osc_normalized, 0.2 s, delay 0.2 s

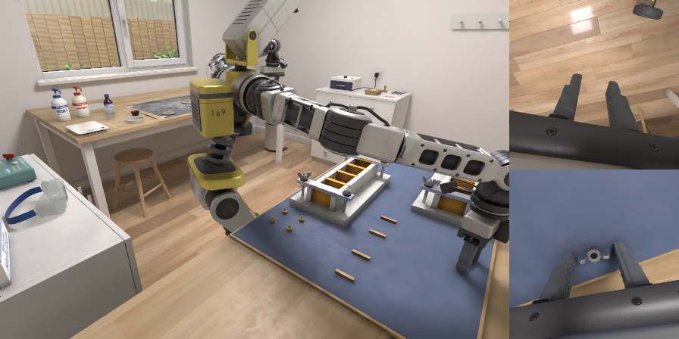R 292 -697 25, 0 0 -100, 97 25 0, 50. L 330 350 200, 0 0 -100, -100 2 0, 32. Base. Camera -309 -953 452, 35 83 -42, 92 -39 1

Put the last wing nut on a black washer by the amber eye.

[0.000, -0.002, -0.003, 0.000, 0.000, 0.000, 0.98, 0.000, 0.000, 0.000, 0.000, 0.000, 0.000, 0.42, 0.000, 0.000, 0.000]
